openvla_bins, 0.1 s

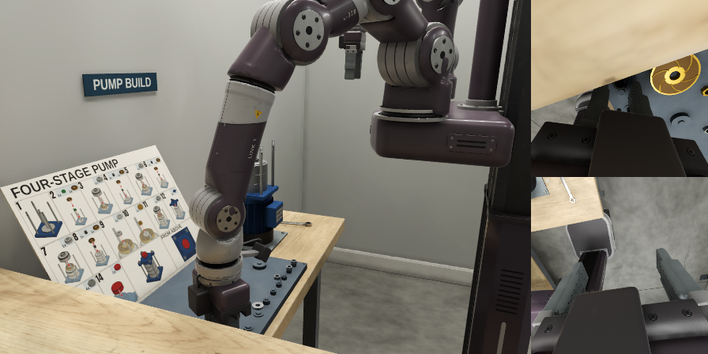R 266 -310 1262, -1 97 26, 37 -24 90, 94. L -67 264 647, 1 96 26, -57 -21 79, 28. Base. Camera 1180, 0 -97 -26

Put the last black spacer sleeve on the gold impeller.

128 128 128 128 128 128 255 128 128 128 128 128 128 76 128 128 128
